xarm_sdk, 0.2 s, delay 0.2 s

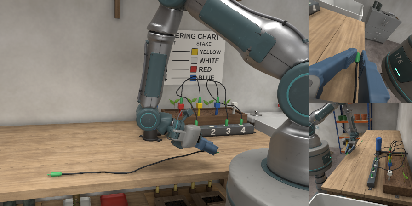R 367 45 65, -10 -88 -47, -99 9 3, 11. Base. Camera -401 451 405, 94 -25 -22, -25 -97 3
arm.set_servo_cartesian([366.9, 45.0, 64.9, 175.9, -62.0, -91.8])
arm.set_gripper_position(103)
base.move(0.0, 0.0, 0.0)

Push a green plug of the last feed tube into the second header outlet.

arm.set_servo_cartesian([376.7, -14.9, 85.9, 177.7, -46.9, -101.8])
arm.set_gripper_position(0)
base.move(0.1, -0.2, 0.0)
